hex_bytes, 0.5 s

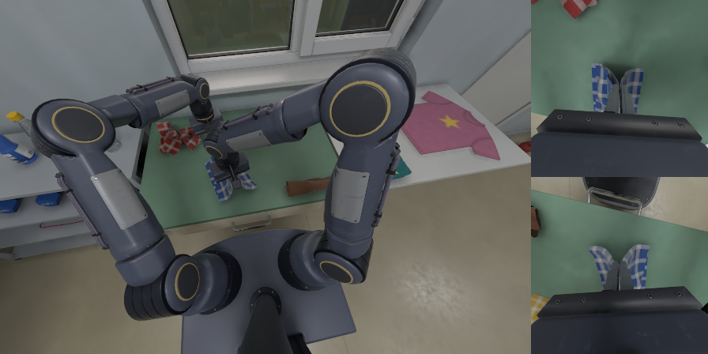R -111 552 299, -2 100 4, -89 0 -46, 2. L -206 551 480, 3 100 -5, 89 0 46, 3. Base. Head -10 60. Camera 1432, 0 87 49, 100 0 0

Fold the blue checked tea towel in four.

7E27996277FA7FE786FFF7E480162F809805784FE6800800800800800
